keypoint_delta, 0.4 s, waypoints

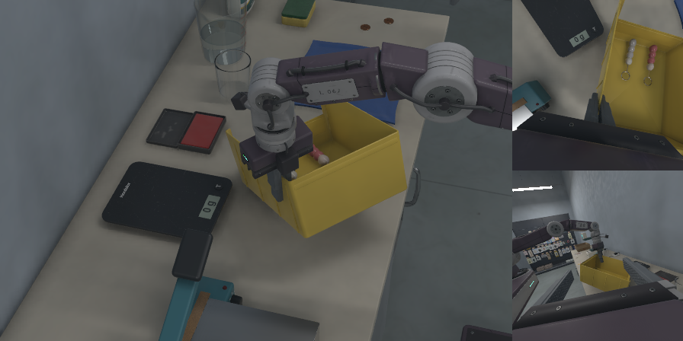R 292 896 1408, -60 7 -80, -80 -1 60, 110. L 4 1060 1034, 4 99 13, 87 -10 48, 3. Camera 1209, -3 70 72, 100 4 0

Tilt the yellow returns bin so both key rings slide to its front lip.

R501500500499500500499500500 L525535466476493533483492539
